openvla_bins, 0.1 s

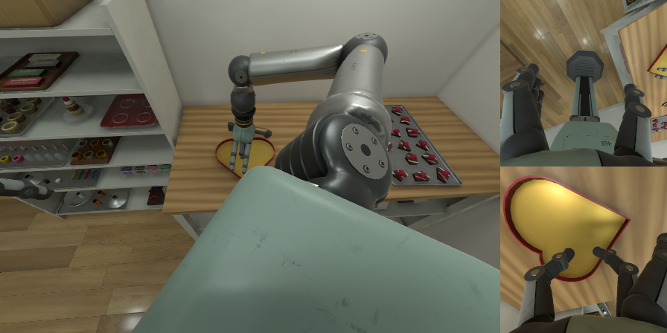R -19 -61 749, 1 59 81, -24 79 -57, 28, tips 0 -24 145, 23 102 129, 0 22 147, -23 102 129. L -332 88 227, 0 58 81, 50 -71 50, 126, tips 0 76 145, 23 -74 147, 0 -74 147, -23 -74 147. Base. Head -60 54. Camera 1462, 0 -58 -81

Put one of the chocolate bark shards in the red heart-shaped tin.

142 138 121 128 126 126 56 128 128 128 128 128 128 128 128 128 128 128 128 128 128 128 128 128 128 255 128 128 128 128 128 128 128 128 128 128 128 128 128 128 128 128 128
